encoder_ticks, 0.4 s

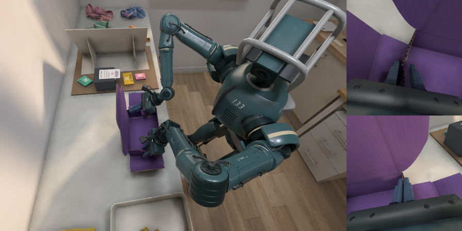R joints 116 26 -145 125 -161 66 133, 512 -152 66, 85 0 -53, 0 -100 -1, 2. L joints 111 21 -126 116 63 -60 -75, 465 71 40, 49 0 -87, -1 -100 0, 26. Torso joints 333. Base. Camera 475 415 815, -18 -56 -81, -98 18 10
3369,2341,398,3473,214,2804,3564,2,3313,2282,615,3369,2767,1367,1195,26,333,0,0,2048

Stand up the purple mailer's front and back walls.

3358,2357,415,3464,243,2786,3530,0,3311,2282,615,3367,2765,1368,1195,26,334,0,0,2048
